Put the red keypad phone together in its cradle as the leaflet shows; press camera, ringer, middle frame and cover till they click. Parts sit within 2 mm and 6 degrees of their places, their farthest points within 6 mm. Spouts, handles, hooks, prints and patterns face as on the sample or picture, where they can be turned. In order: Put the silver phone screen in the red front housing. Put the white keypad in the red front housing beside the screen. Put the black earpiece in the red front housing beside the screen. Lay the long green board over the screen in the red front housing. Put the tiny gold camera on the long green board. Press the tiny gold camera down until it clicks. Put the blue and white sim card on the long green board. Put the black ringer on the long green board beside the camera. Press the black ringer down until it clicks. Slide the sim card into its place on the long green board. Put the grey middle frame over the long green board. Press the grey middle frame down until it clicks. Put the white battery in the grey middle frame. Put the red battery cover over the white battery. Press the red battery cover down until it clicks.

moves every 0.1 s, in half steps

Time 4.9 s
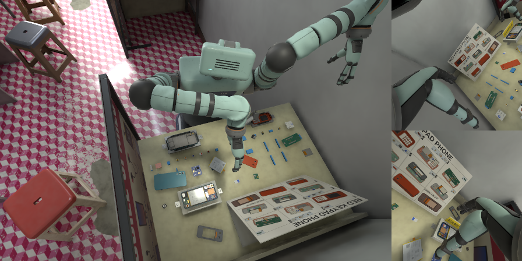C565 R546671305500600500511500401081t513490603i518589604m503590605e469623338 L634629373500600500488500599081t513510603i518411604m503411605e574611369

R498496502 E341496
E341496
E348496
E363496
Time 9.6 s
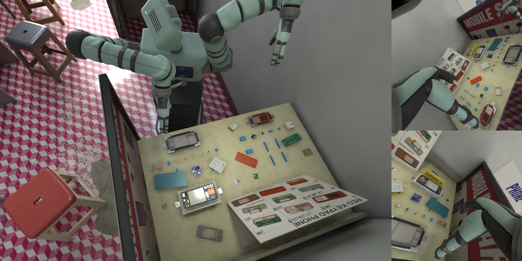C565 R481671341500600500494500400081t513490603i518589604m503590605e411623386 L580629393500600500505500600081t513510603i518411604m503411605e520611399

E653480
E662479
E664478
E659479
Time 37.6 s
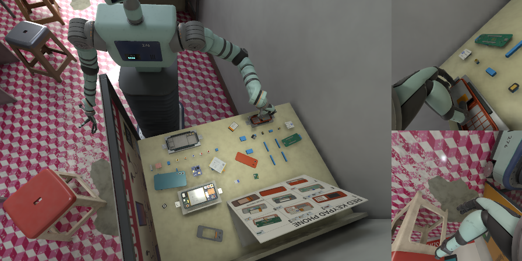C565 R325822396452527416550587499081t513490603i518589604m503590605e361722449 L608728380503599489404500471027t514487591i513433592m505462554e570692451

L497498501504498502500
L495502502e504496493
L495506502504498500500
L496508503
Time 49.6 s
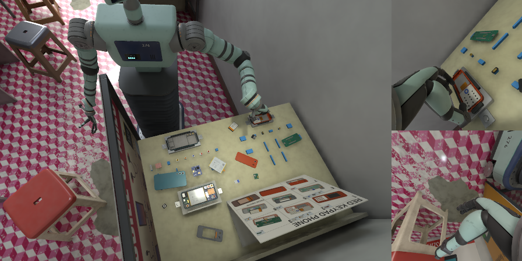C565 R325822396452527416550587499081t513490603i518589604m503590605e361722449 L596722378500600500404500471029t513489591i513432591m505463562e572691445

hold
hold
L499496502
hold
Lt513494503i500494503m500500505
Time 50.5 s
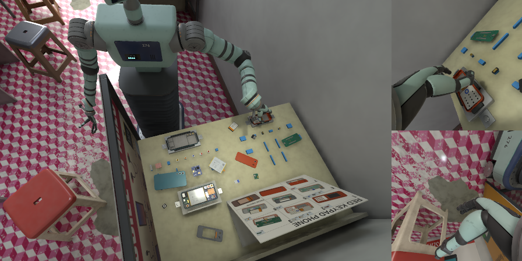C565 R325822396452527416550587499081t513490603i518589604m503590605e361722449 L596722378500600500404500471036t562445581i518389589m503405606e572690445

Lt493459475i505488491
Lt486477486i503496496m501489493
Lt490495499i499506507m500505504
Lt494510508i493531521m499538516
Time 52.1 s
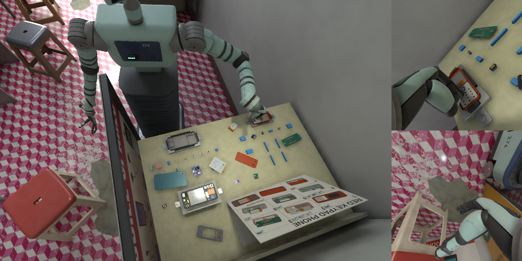C565 R325822396452527416550587499081t513490603i518589604m503590605e361722449 L596727378500600500404500471000t519463568i514460604m505463563e571692445

L500506500
hold
hold
L499498502
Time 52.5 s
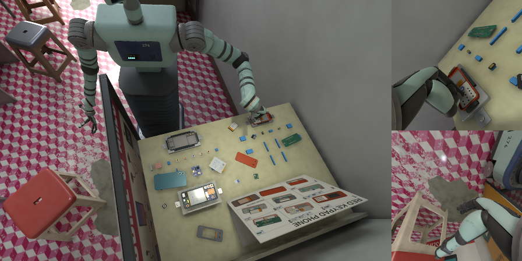C565 R325822396452527416550587499081t513490603i518589604m503590605e361722449 L596727378500600500404500471000t518463567i515461604m505463563e571693445

hold
hold
L498498499i500498501
L499498497
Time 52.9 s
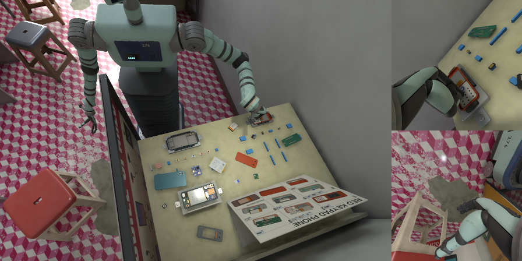C565 R325822396452527416550587499081t513490603i518589604m503590605e361722449 L596727378500600500404500471000t518463567i515460604m505463563e571693445

hold
L501500498
hold
L500498500
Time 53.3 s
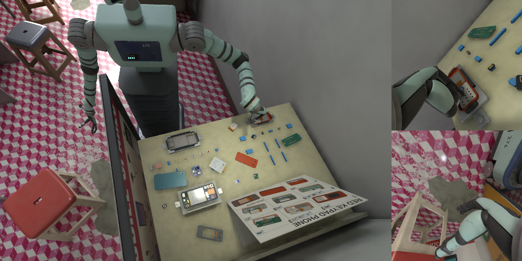C565 R325822396452527416550587499081t513490603i518589604m503590605e361722449 L596727377500600500404500471000t518463567i515460605m505463563e571693444

L500492500
L499486502i499498500
L497478505i499500500
L495476509i500501500e512478508
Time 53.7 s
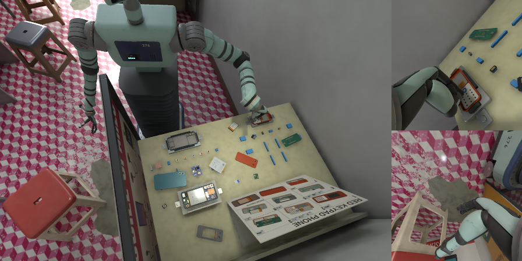C565 R325822396452527416550587499081t513490603i518589604m503590605e361722449 L596724378500600500404500471000t518463567i514458605m505463563e571691445

L495482509e513472509
L497488510e512476508
Le506486505
hold
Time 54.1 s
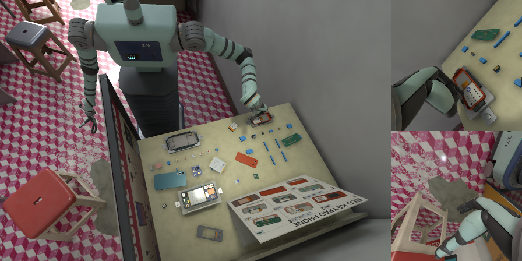C565 R325822396452527416550587499081t513490603i518589604m503590605e361722449 L596723379500600500404500471000t518463567i514460605m505463563e574687446

hold
hold
Lt500500502i500497501
Lt499502515i498485503
Lt497516532i498473503
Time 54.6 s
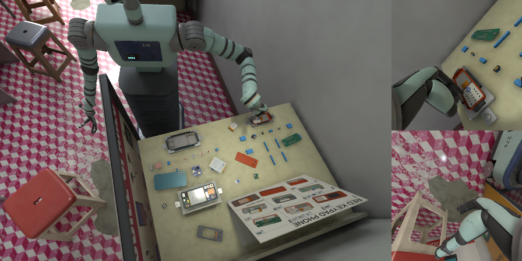C565 R325822396452527416550587499081t513490603i518589604m503590605e361722449 L596723379500600500404500471000t517463576i514453607m505463563e574687446

Lt496536534i499459499
Lt496544521
Lt497534506
Lt499516499i500486496
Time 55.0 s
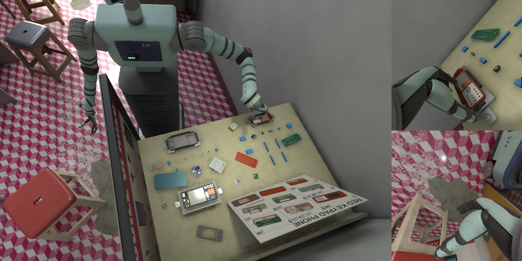C565 R325822396452527416550587499081t513490603i518589604m503590605e361722449 L596723379500600500404500471052t513506604i513420606m505463563e574687446

Lt500507498
Lt500503499
hold
hold
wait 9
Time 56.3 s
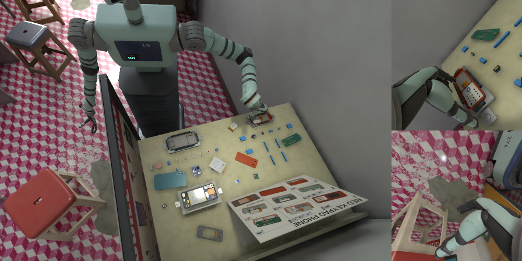C565 R325822396452527416550587499081t513490603i518589604m503590605e361722449 L596723379500600500404500471059t513511603i513415605m505463563e574687446

L500496500500506500500t500492501i500502500
L502496496500512500500t500489499i499508496
L502496492498520499500t500486493i500511490
L504496488496528498500t500487487i500509489
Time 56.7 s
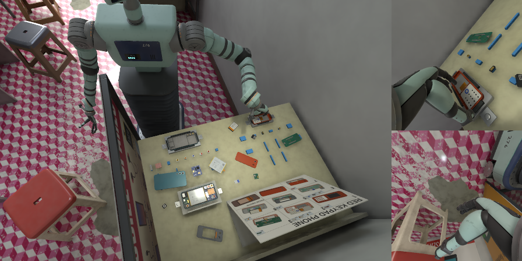C565 R325822396452527416550587499081t513490603i518589604m503590605e361722449 L596723377500600499402500482039t513497600i513427600m505463563e573688447

L507496486496532500500t500490488i500508488
L507496486497534501500t501490493i501509494
L507496486496536498500t501491497i501510497
L506494483496536498500t501489499i501506499
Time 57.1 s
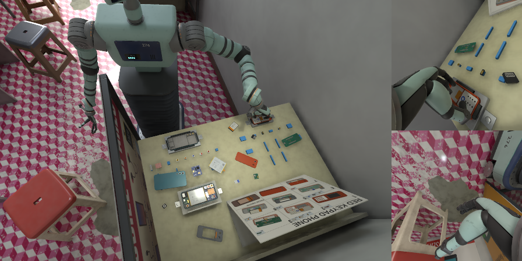C565 R325822396452527416550587499081t513490603i518589604m503590605e361722449 L598723374500600497400500509022t514485591i514437592m505463563e572688451

L506494483496536500500t500497500i501505500
L508496484496534500500t500499500i501505500
L507496486496534500500i500504500
L506496485497536501500t500499500
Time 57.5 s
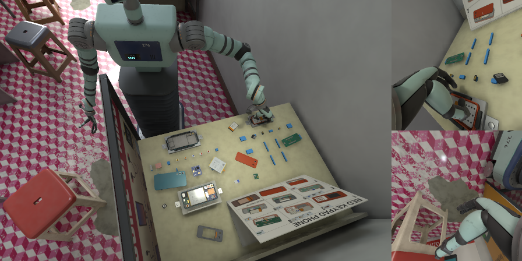C565 R325822396452527416550587499081t513490603i518589604m503590605e361722449 L600722370499600495405500532017t514482591i514442592m505463563e572687454

L507496486497536501500t500496500
L507496486495534502500t500499499i500502499m500500499
L506496485496536503500t500499500i500501500
L507496486497536501500t500499499i500502499
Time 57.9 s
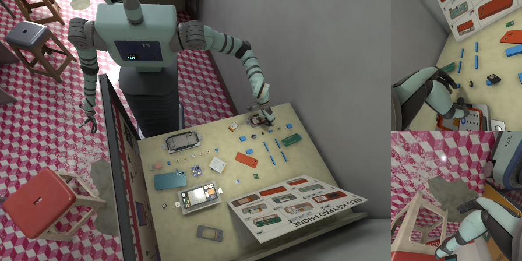C565 R325822396452527416550587499081t513490603i518589604m503590605e361722449 L601722366495600494419500559014t514480591i514444591m505463562e573685456

L508496484497534501500t500497499i500503499m500500499
L506496483497534501500t500499500i500499500m500500501
L506496483496536503500m500500501
L506496485498536504500
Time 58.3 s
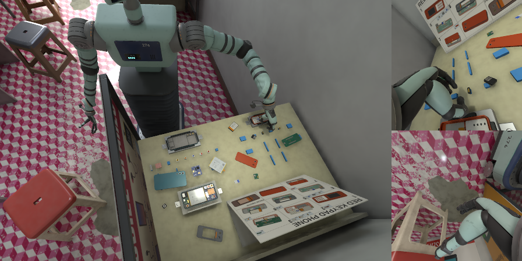C565 R325822396452527416550587499081t513490603i518589604m503590605e361722449 L603722362491599494438500579013t514478590i514443591m505463562e574683455

L507496486499536502500
L508498484497534501500
L506500483497532501500
L505502487499530502500
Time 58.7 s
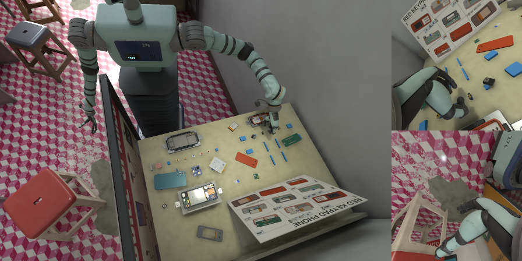C565 R325822396452527416550587499081t513490603i518589604m503590605e361722449 L605723359488599495460500592013t514478590i514443591m505463563e575683451

L503506490499524502500
L502512492499518502500
L502514496
L500510500500502500500
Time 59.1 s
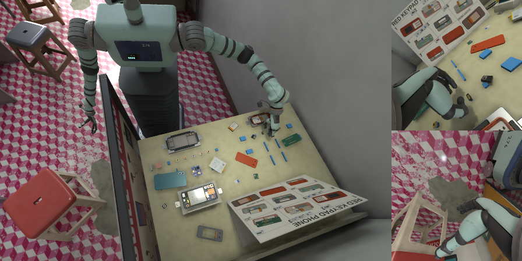C565 R325822396452527416550587499081t513490603i518589604m503590605e361722449 L606726357486599496470500595013t514478590i514443591m505463563e575684447

L499502502
L499498502
hold
hold
L493504501
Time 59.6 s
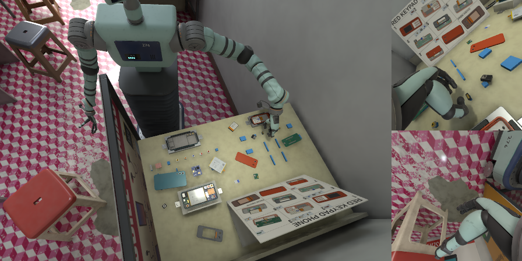C565 R325822396452527416550587499081t513490603i518589604m503590605e361722449 L605727357487599496470500596013t514478590i514443591m505463563e575685447

L487514500
L489520499
L491520500
L495516502
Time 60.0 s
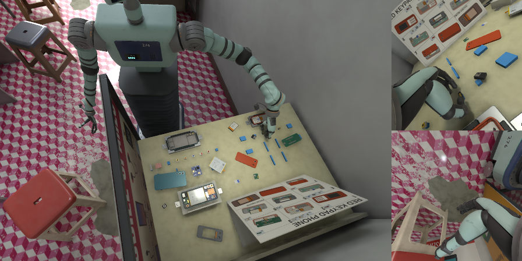C565 R325822396452527416550587499081t513490603i518589604m503590605e361722449 L603732357486599496470500596013t514478590i514443591m505463563e573687447

L497508501
hold
L499498502
Lt501497500i500502500
Lt501495500i501504500
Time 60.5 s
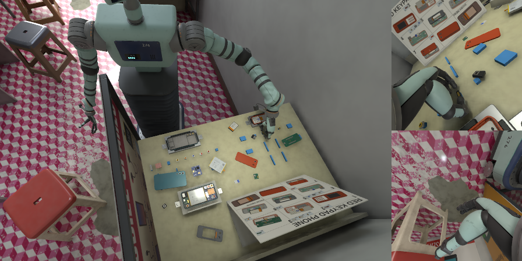C565 R325822396452527416550587499081t513490603i518589604m503590605e361722449 L604733357487599496470500596011t514477591i514444591m505463563e573688447

Li500504500
Li500504500
Li500504500
Lt500499500i501504500
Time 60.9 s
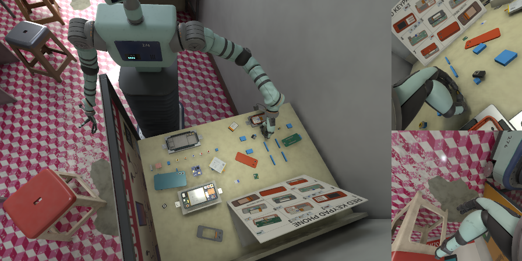C565 R325822396452527416550587499081t513490603i518589604m503590605e361722449 L604733357487599496470500596005t515474591i515448591m505463563e573688447

Lt500498500i501505500
Lt500501500i500501500
Lt500499498i500502498m500500498
Lt500498498i500502498m500500497
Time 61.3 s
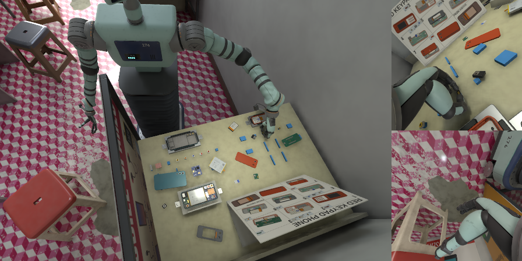C565 R325822396452527416550587499081t513490603i518589604m503590605e361722449 L604733357487599496470500596005t515474590i515450591m505463562e573688447

Lt500496498i500504498
Li500503499m500500497
hold
Lm500500497
hold
Lm500500497
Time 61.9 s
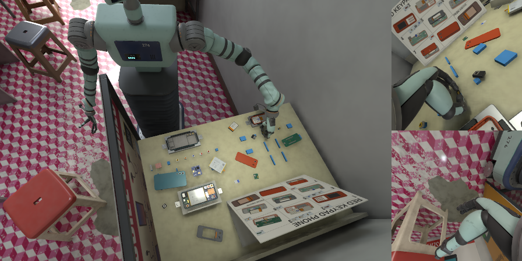C565 R325822396452527416550587499081t513490603i518589604m503590605e361722449 L604733357487599496470500596005t515474590i515450591m505463557e573688447

L498490499
L499482502
L500470504
L502458510t501498499i501502499e506486510
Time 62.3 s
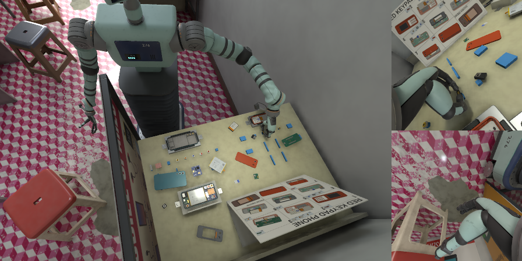C565 R325822396452527416550587499081t513490603i518589604m503590605e361722449 L604730357487599496470500595005t514474590i515450591m505463555e574686448

L514454534m500500501
L526458558i500502499
L533474575m500500502
L537492582
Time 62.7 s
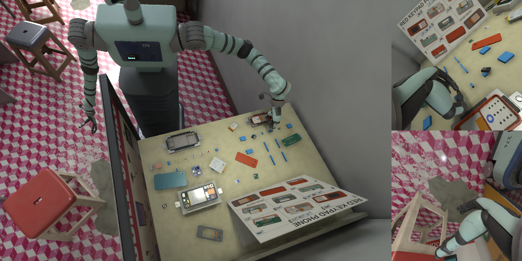C565 R325822396452527416550587499081t513490603i518589604m503590605e361722449 L608722366487599496470500596005t515474590i515450591m505463556e574682456

L532504573t500497499
L525512556i500503499
L515518532m500500499
L506520514i500502499
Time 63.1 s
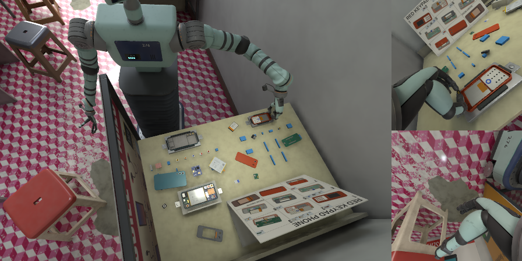C565 R325822396452527416550587499081t513490603i518589604m503590605e361722449 L615725381486599496470500596005t515474590i515450591m505463557e571684463

L500514504m500500501
L499508502500498500500m500500501
hold
L498498499
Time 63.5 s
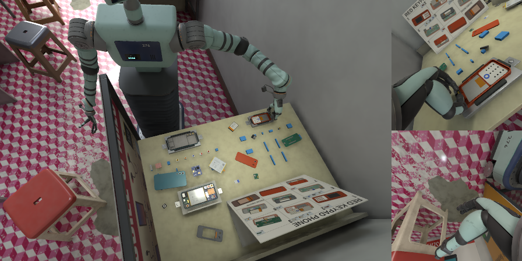C565 R325822396452527416550587499081t513490603i518589604m503590605e361722449 L615728381486599496470500595005t515474590i515450591m505463557e571685463

hold
hold
L497504501500502500500
L496512503
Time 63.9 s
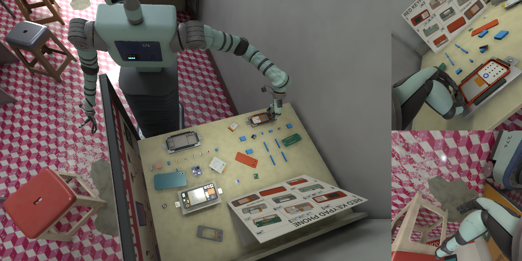C565 R325822396452527416550587499081t513490603i518589604m503590605e361722449 L615729381486599496470500596005t515474590i515450591m505463557e570685462

L497510501
L497504501
hold
hold
hold
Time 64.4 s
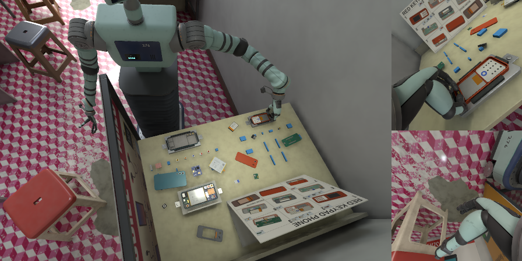C565 R325822396452527416550587499081t513490603i518589604m503590605e361722449 L615730382486599496470500596005t515474590i515450591m505463557e570686462

L500498500t500499500i500501500
Lt500499500i500501500
Lt500501500i500499500
Lt500502500i500498500
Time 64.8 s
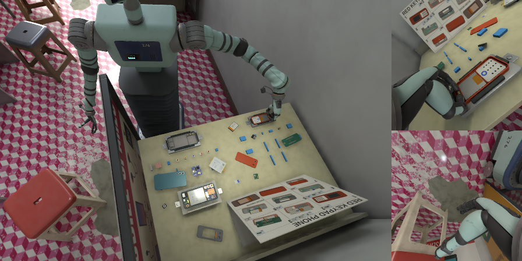C565 R325822396452527416550587499081t513490603i518589604m503590605e361722449 L615731382486599496471500596005t515474590i515449591m505463557e570686462

Lt500503500i500497500
Lt500502500
Lt500502500i500497500
Li499498500
L499490502
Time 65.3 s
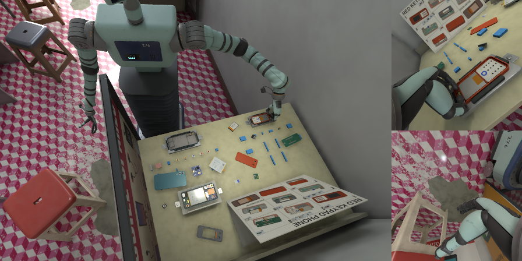C565 R325822396452527416550587499081t513490603i518589604m503590605e361722449 L615730382486599496470500596009t515476590i515446591m505463557e570686462

L502480501
L505476503i500499500m500500502
L507478504t500499500m500500503
L505484503m500500504
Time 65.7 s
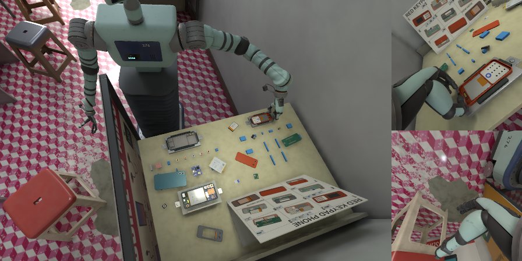C565 R325822396452527416550587499081t513490603i518589604m503590605e361722449 L616726382486599496471500596010t515476590i515445591m505463559e571684462

Lm500500503
Lm500500502
hold
Lm500500501
L498490499
L498476499
